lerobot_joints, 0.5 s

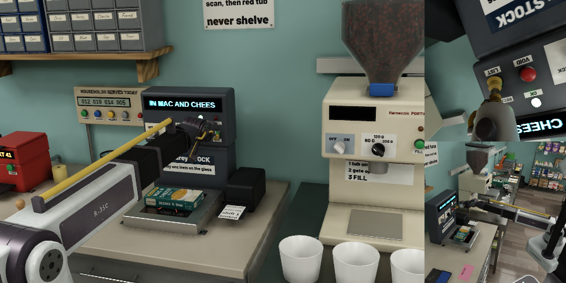R joints -40 92 91 135 10 -28 -3, 715 575 1143, 64 64 -43, -66 74 13, 40. Torso joints 703. Camera 81 -844 1646, 38 87 -32, 91 -42 -6
{"j1.pos": -39.8, "j2.pos": 91.8, "j3.pos": 90.8, "j4.pos": 135.4, "j5.pos": 10.2, "j6.pos": -27.5, "j7.pos": -2.9, "grip.pos": 100, "t1.pos": 703.3}

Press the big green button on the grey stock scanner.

{"j1.pos": -39.7, "j2.pos": 92.0, "j3.pos": 82.3, "j4.pos": 126.7, "j5.pos": 10.4, "j6.pos": -27.8, "j7.pos": -3.0, "grip.pos": 100, "t1.pos": 703.3}
